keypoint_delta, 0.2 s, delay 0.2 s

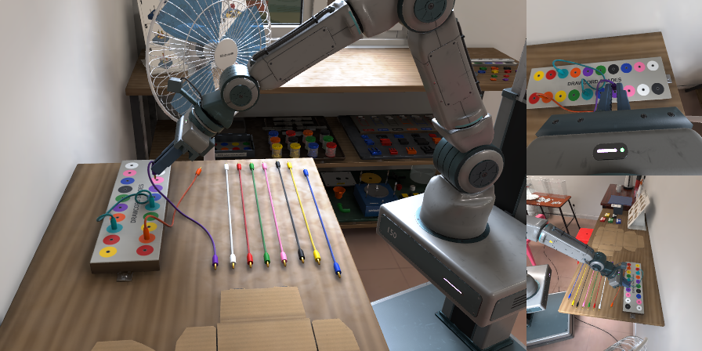R -194 469 843, -70 71 -7, -10 0 100, 8. Camera 545, 1 50 87, 100 -2 0

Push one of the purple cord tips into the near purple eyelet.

R500512499499500508501500492
